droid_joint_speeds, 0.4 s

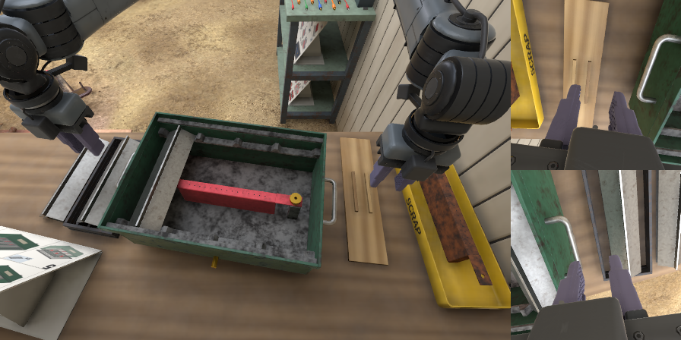R joints -19 -11 24 118 -10 -96 -11, 286 -341 231, 0 0 -100, -9 -100 0, 30. L joints -21 0 0 117 -3 -95 -2, 309 241 223, 1 0 -100, -9 -100 0, 34. Torso joints 764. Base. Camera 558 24 640, -51 -6 -86, -9 100 -1

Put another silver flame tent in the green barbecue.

[0.19, 0.04, 0.37, -0.51, 0.00, 0.34, -0.33, 0.68, 0.00, 0.00, 0.00, 0.00, 0.00, 0.00, 0.00, 0.64, 0.000, 0.000, 0.000, 0.000]
